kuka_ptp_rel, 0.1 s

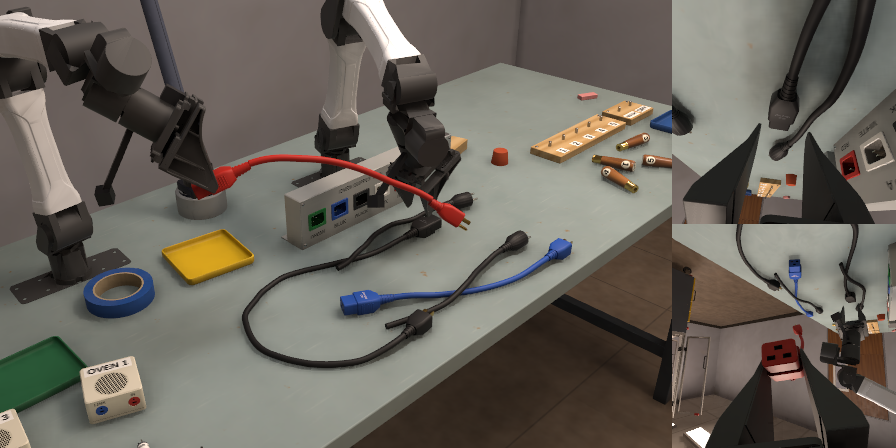R joints 8 -14 100 51 52 -46, 377 -177 256, 46 68 -57, -88 43 -20, 33. L joints 16 15 101 74 115 111, 368 247 62, -3 44 -90, -100 -5 1, 47. Camera 1220 -617 713, -68 54 -49, 63 78 -3

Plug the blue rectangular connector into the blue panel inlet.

R: PTP_REL {A1 -0.47, A2 -0.78, A3 -1.18, A4 1.07, A5 0.44, A6 5.13}
R: GRIP(23.2)
L: PTP_REL {A1 0.90, A2 0.02, A3 -3.48, A4 2.68, A5 -0.22, A6 -0.35}
